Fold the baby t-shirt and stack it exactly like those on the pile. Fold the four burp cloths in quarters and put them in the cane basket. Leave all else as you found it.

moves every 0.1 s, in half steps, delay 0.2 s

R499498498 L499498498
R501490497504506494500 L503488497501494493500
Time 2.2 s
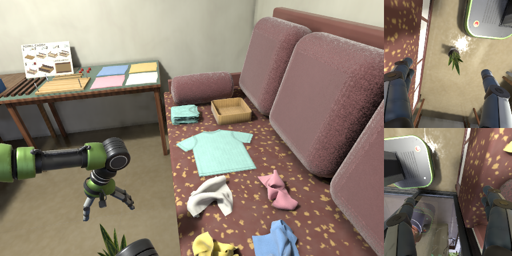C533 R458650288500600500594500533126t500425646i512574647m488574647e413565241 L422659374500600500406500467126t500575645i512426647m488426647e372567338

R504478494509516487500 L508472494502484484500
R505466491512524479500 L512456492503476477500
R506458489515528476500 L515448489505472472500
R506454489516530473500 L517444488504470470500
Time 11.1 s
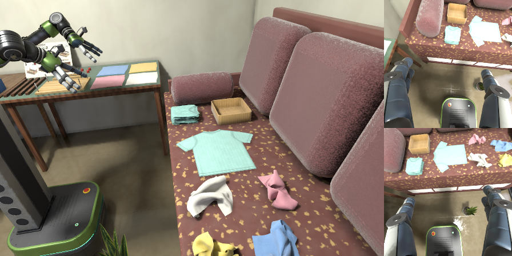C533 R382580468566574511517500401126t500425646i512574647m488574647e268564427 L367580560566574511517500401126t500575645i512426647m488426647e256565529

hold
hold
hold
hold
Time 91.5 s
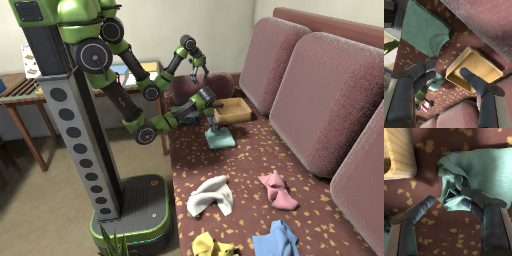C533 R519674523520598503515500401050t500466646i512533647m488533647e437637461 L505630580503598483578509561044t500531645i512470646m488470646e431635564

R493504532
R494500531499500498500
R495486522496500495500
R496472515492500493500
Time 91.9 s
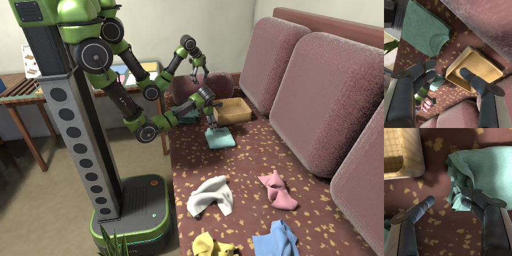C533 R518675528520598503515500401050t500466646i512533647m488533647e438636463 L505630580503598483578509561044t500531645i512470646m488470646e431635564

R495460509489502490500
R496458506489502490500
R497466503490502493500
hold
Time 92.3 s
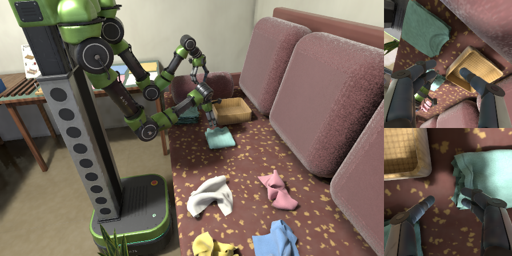C533 R518671531524597499515495401050t500466646i512533647m488533647e439636465 L505630580503598483578509561044t500531645i512470646m488470646e431635564

hold
R497496499499500498500
hold
hold
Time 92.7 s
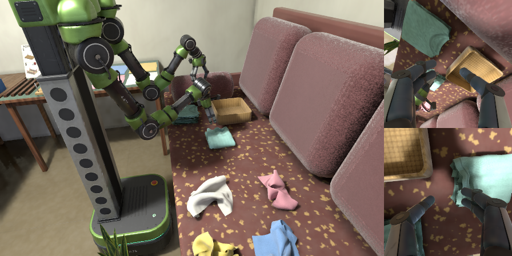C533 R518668531526596495514491401050t500466646i512533647m488533647e439635466 L505630580503598483578509561044t500531645i512470646m488470646e431635564

hold
R513492466503512507500t500492500i500509500m500508500 L516500477489488496500
R526484431508524514500t500490500i500510500m500510500 L534500458480478494500t500493499i500506499m500505499
R534478401512534517500 L549502443472470491500t500497500i500503500m500503500
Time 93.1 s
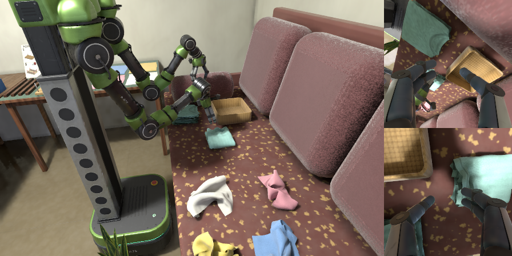C533 R518668532527596495514491401050t500466646i512533647m488533647e439635466 L505630580503598483578509561044t500531645i512470646m488470646e431635564

R534476390513538518500 L554500436467466491500t500494499i500505499m500505499
R530474387513540518500 L554500436467466491500t500486496i500511498m500512498
R526472387514540520500 L553496438467466491500t500498500i500502500m500502500
R521470385514540520500 L554496440468464493500t500504502i500497501m500498501
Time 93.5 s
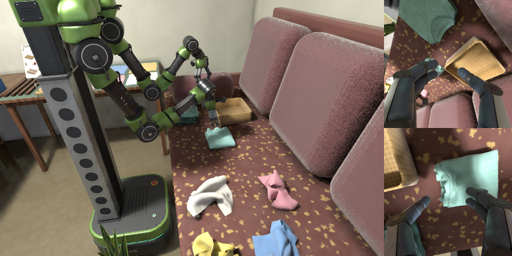C533 R523665517517598497496498400069t500456646i512542647m488543647e440636460 L513630571511594469568516572034t500525644i512475646m488474646e433634562

R518468384513538518500 L552496441466464493500t500508503
R511468383515538518500 L552496441466464493500m500497501
R506466383515538518500 L553494443466464493500
R500464384516540517500 L552492446467464495500
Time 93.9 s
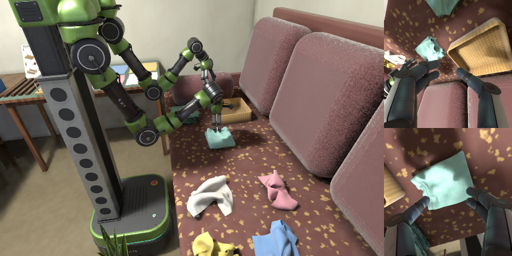C533 R526660498506600503474504403070t500456646i512543647m488543647e441636454 L522630561522587455554527580034t500526645i512475646m488475646e436633561

R496464383516540517500 L553492447467464495500
R489464384516538517500 L552492450468464497500
R485462384516538517500 L550494451468464497500
R479462386516538517500 L549492454469464499500
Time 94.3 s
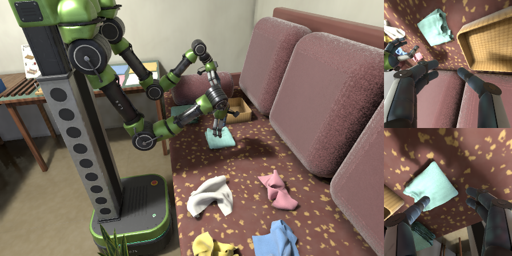C533 R526655480498599512453510412070t500456646i512543647m488543647e441637448 L531629552534577446538541583036t500527646i512474646m488475646e438632559

R475460386516538517500 L548492456469462499500
R469460389517538514500 L548492456470462501500
R464460391517536514500 L546494457470462501500
R458458394517536514500 L545494460470462501500
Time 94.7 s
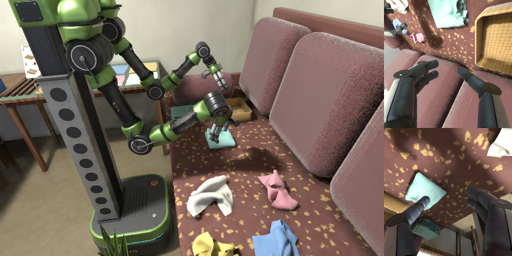C533 R523649461493597523434513426070t500456646i512543647m488543647e439638442 L540628544547566442521556580036t500527646i512474646m488475646e440631558

R451458397517536514500 L544496462470462501500
R446458399517536512500 L543496465470462502500
R445460407517534512500 L542498468471462504500
R457470434512526508500 L539498469469462505500
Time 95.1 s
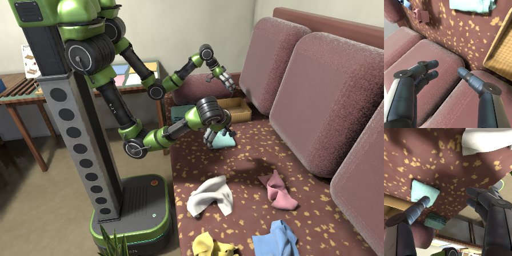C533 R517643446492594533421514440070t500456646i512543647m488543647e437638438 L547627538557558442506567574036t500527646i512474646m488475646e442630556

L537500470469462505500
R490492487 L536502473471462504500
L536502473472460506500
L533504476473460508500
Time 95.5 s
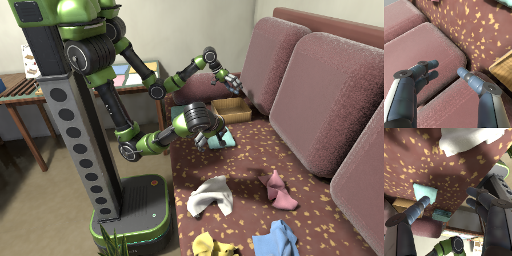C533 R510638434494591542412515455070t500456646i512543647m488543647e434638434 L554627533568550446490579561036t500527646i512474646m488475646e444629554

L530506475473460508500
L527508477473460508500
L525508478473460508500
L523510479474460510500
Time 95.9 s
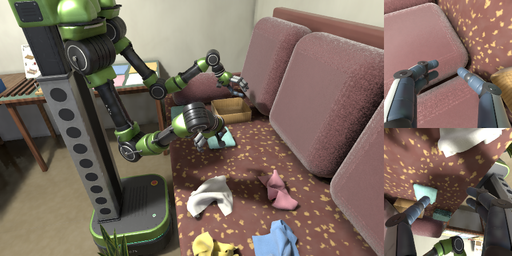C533 R510637434494591542412515455070t500456646i512543647m488543647e434638434 L561627528578545457473587542036t500527646i512474646m488475646e446627551

L521512479474460512500
L520516480474460512500
L515516480474460512500
L513518481474460512500
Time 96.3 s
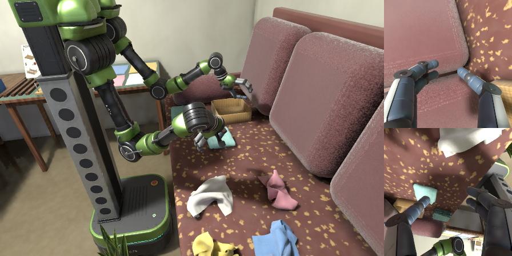C533 R510637434494591542412515455070t500456646i512543647m488543647e434638434 L565629525583544467462590523036t500527646i512474646m488475646e447626549

L511518480477460513500
L507522481477460513500
L505522482478460514500
L501524482478460514500
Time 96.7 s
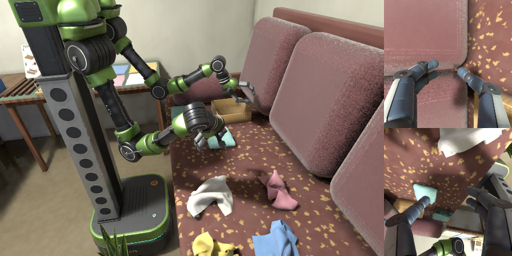C533 R510637434494591542412515455070t500456646i512543647m488543647e434638434 L568633522587547482452588499036t500527646i512474646m488475646e450624545

L498524481478460514500
L495526480479460516500
L493528479479460516500
L488528479481460517500
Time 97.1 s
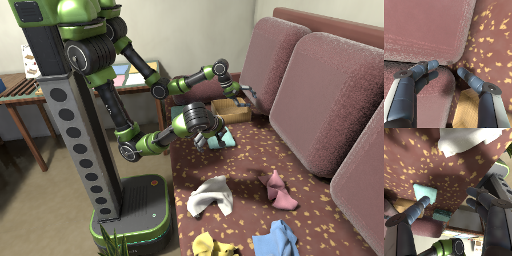C533 R510637434494591542412515455070t500456646i512543647m488543647e434638434 L569637519585552495448582477036t500527646i512474646m488475646e451623543

L486530478481460517500
L483530477481458517500
L481530478481458517500
L476530476482458519500
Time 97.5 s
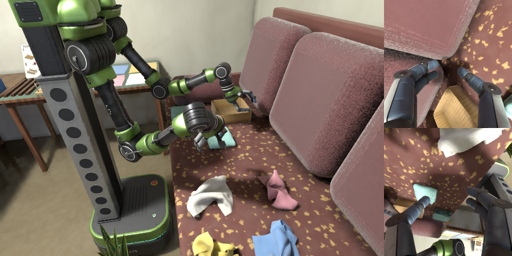C533 R510637434494591542412515455070t500456646i512543647m488543647e434638434 L567642516579560508448574456036t500527646i512474646m488475646e452622540

L473530475482458519500
L471530474484458518500
L468530473484460518500
L465528472485460520500
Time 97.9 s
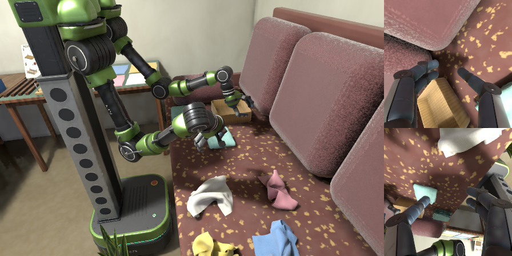C533 R510637434494591542412515455070t500456646i512543647m488543647e434638434 L564647512571568518453565440036t500527646i512474646m488475646e453621537

L462528469485458520500
L459528468488458521500
L457528467488458521500
L456526465488458521500
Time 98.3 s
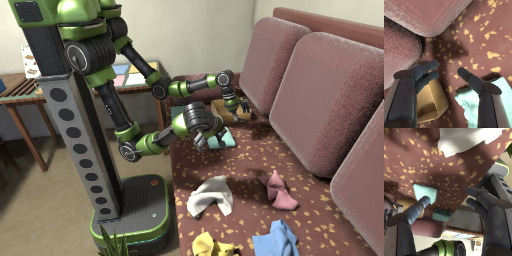C533 R510637434494591542412515455070t500456646i512543647m488543647e434638434 L558653507555578528464553423036t500527646i512474646m488475646e454619533

L453526464488458521500
L452524462488458523500
L449524460490458522500
L446522459490458522500
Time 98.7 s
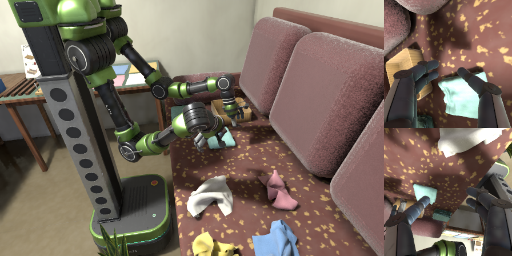C533 R510637434494591542412515455070t500456646i512543647m488543647e434638434 L550658502538586534478544413036t500527646i512474646m488475646e454617530

L445520457490458522500
L444518455491458524500
L443516456493458523500
L442516454493458523500
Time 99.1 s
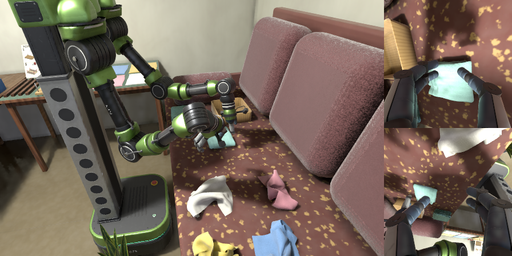C533 R510637434494591542412515455070t500456646i512543647m488543647e434638434 L542662495518591536494537407036t500527646i512474646m488475646e455616527

L444514453495462522500
L458508466496472515500
hold
L489500494497494503500
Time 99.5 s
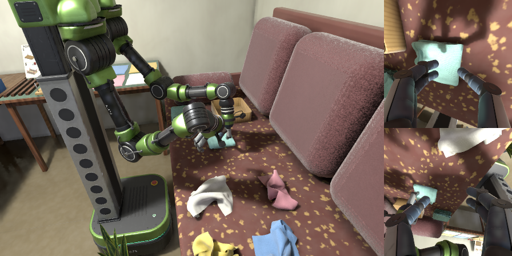C533 R510637434494591542412515455070t500456646i512543647m488543647e434638434 L532665487498594535511535407036t500527646i512474646m488475646e455614524

hold
hold
L499498503500500500500
hold
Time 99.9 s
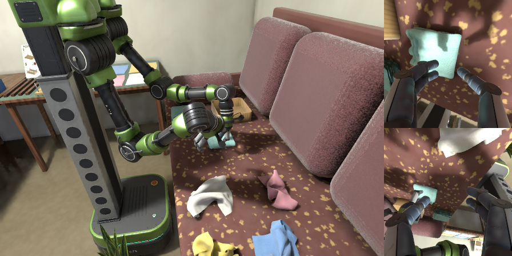C533 R510637434494591542412515455070t500456646i512543647m488543647e434638434 L530665485494594534514534407036t500527646i512474646m488475646e455615524

hold
R497498503 L498498501
hold
hold
R497498503
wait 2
